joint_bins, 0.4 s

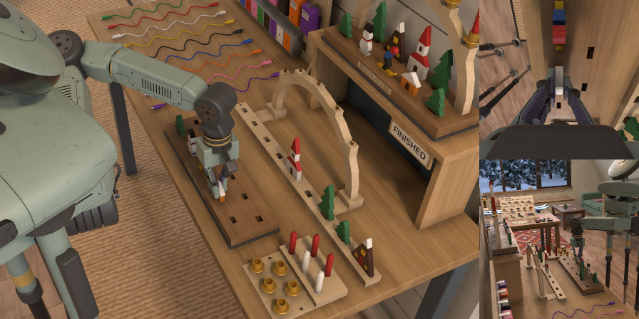R joints -63 106 79 138 72 86 37, 538 -45 68, 0 0 -100, 93 -37 0, 11. Torso joints 610. Base. Camera -88 -684 1004, 53 49 -69, 68 -73 1

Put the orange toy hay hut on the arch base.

128 128 128 128 128 128 128 55 128 128 128 128
